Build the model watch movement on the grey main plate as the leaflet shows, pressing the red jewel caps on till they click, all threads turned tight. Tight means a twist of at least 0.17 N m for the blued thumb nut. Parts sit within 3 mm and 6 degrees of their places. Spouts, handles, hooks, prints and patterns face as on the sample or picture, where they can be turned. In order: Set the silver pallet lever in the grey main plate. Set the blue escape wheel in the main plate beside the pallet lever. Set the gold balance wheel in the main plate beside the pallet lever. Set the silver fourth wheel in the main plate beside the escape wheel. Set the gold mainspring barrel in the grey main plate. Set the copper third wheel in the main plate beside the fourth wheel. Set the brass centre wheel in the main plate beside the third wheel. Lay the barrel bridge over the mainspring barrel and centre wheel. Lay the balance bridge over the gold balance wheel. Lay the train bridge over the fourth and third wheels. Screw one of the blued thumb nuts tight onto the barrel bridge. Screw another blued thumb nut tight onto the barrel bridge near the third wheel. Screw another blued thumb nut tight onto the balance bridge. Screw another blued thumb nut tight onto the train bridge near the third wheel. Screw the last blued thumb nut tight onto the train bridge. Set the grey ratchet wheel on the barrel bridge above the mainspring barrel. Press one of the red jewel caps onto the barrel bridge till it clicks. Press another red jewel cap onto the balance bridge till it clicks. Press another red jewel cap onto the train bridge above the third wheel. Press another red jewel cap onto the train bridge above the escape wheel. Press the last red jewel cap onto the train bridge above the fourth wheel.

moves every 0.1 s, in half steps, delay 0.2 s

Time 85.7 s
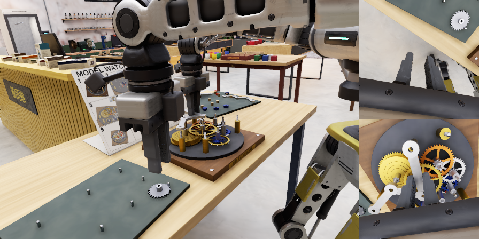C521 R506568431500600500573500569015e545500490 L488555333500600500538500592022e553496304

R501518501
R501516499
R500510500
hold
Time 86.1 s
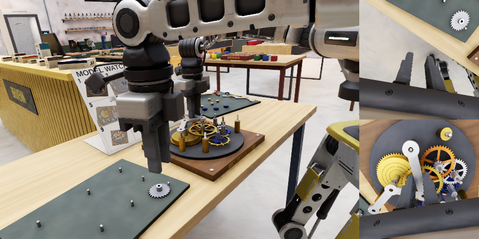C521 R506571431500600500573500569015e545502490 L488555333500600500538500592022e553496304

hold
hold
R500504500
R500512500
R500516500
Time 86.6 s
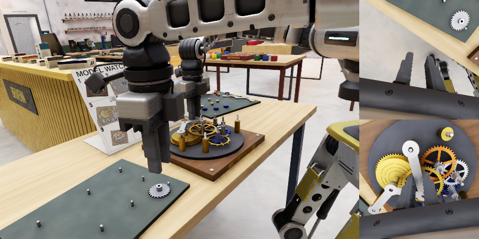C521 R506572431500600500573500569015e544502490 L488555333500600500538500592022e553496304

R500514500500500500510
hold
hold
hold
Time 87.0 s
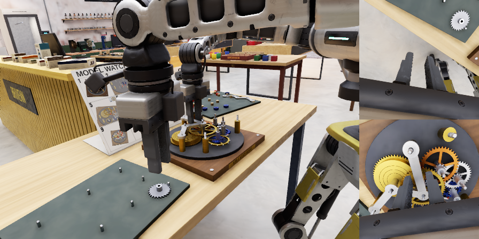C521 R506575431500600500573500569025e544503490 L488555333500600500538500592022e553496304

R500500500
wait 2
R500478500
R500454503
R503444514500502500500
R505452530500506500500
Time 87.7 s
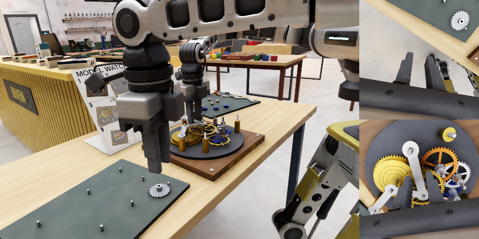C521 R506570431500600500573500569025e545501491 L488555333500600500538500592022e553496304

R507470551500516500500
R510490570500526500500e535492553
R513500587500532500500e545494563
R516500599500532500500
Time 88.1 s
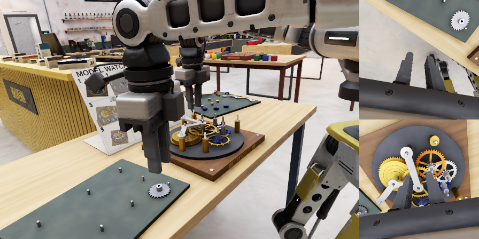C521 R508563441500600500580500560025e550498499 L488555333500600500538500592022e553496304

R517500604501534499500
R515500606501534499500
R515500606500534500500
R517500604500534500500
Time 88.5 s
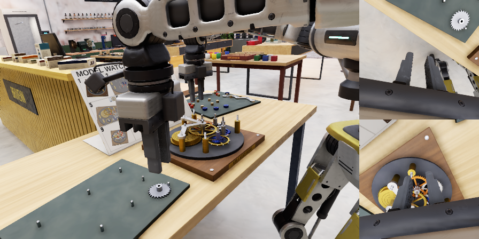C521 R511563461500600500591500541025e563500513 L488555333500600500538500592022e553496304

R517500604500534500500
R514500604501534499500
R514500604501534499500e557508530
R517500604500534500500
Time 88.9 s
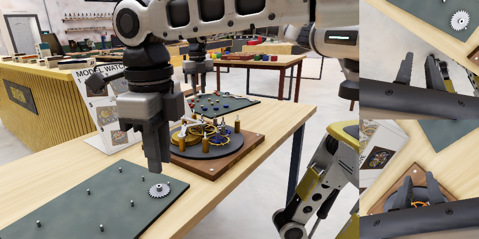C521 R515563484500600500599500516025e577504523 L488555333500600500538500592022e553496304

R517500604500534500500
R517500604501534499500
R514500604503534500500
R514500604501534501500
